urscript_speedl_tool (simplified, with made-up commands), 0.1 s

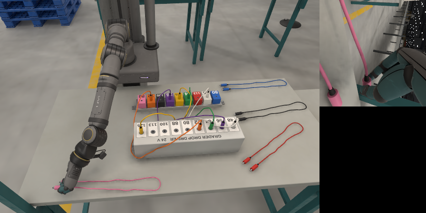R -344 703 297, -71 70 -3, 3 -2 -100, 3, tips 12 28 104, 13 50 105, 6 38 53. Base. Camera 748, -1 72 69, 100 1 0

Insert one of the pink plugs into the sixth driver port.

speedl(in_tool([0.000, 0.000, 0.000, 0.00, 0.00, 0.00]), a=5)
rq_move(255)
set_thumb([0.000, 0.000, 0.000])
set_index([0.000, 0.000, 0.000])
set_middle([0.000, 0.000, 0.000])
set_base([0.000, 0.000, 0.00])
